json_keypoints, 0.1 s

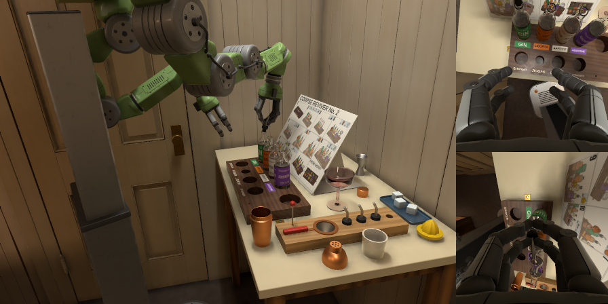R 551 119 205, -22 9 -97, 90 -37 -24, 0, tips 18 -5 146, 18 8 146, -18 10 147, -18 -8 147. L 359 126 215, 40 -13 -91, -31 -95 0, 64, tips 18 40 146, 18 -40 146, -18 -39 146, -18 40 146. Base. Camera -155 -800 529, 46 81 -36, 85 -52 -7
{"right": {"points": [577.4, 107.9, 321.8, 542.4, 122.9, 207.5, 560.4, 115.6, 202.8], "thumb": [18.4, -5.3, 146.2], "index": [18.4, 7.7, 146.3], "middle": [-18.4, 10.2, 146.9], "ring": [-18.4, -8.1, 147.1]}, "left": {"points": [311.3, 141.7, 324.2, 346.5, 86.3, 215.3, 372.2, 166.3, 215.3], "thumb": [18.2, 39.7, 146.3], "index": [18.4, -40.3, 146.3], "middle": [-18.4, -39.4, 146.1], "ring": [-18.4, 40.3, 146.1]}, "base": [0.0, 0.0, 0.000]}

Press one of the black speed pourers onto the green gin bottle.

{"right": {"points": [565.9, 113.0, 322.6, 539.4, 124.1, 205.6, 557.9, 116.5, 202.5], "thumb": [18.4, -2.7, 145.2], "index": [18.4, 4.7, 144.8], "middle": [-18.4, 3.7, 144.5], "ring": [-18.4, -0.8, 144.7]}, "left": {"points": [311.2, 141.7, 324.5, 346.5, 86.3, 215.6, 372.2, 166.5, 215.7], "thumb": [18.1, 39.9, 146.3], "index": [18.4, -40.6, 146.3], "middle": [-18.4, -39.7, 146.1], "ring": [-18.4, 40.6, 146.1]}}
